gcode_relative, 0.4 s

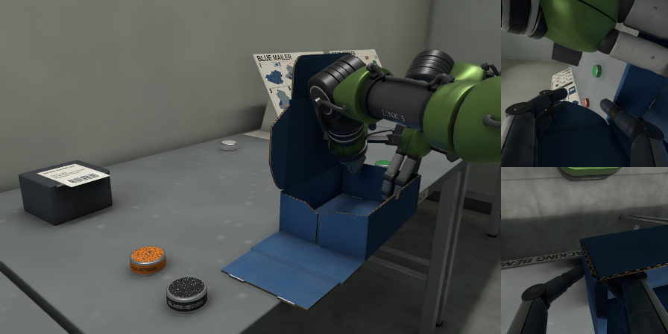R 502 -188 24, 18 16 -97, -1 99 16, 7, tips 0 -9 141, 12 15 146, -12 16 146. L 578 -184 119, 21 -94 -26, -5 26 -97, 46, tips 0 31 145, 12 -33 147, -12 -32 147. Base. Camera 238 573 317, 61 -73 -30, -77 -64 1

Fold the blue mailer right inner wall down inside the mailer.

T1 G91 G1 X-6.5 Y0.0 Z-0.5 A0.0 B0.0 C0.0 S0.0
T1 M100 (middle) 0.0 -1.2 0.4
T2 G91 G1 X0.0 Y0.0 Z0.0 A0.0 B0.0 C0.0 S79.8
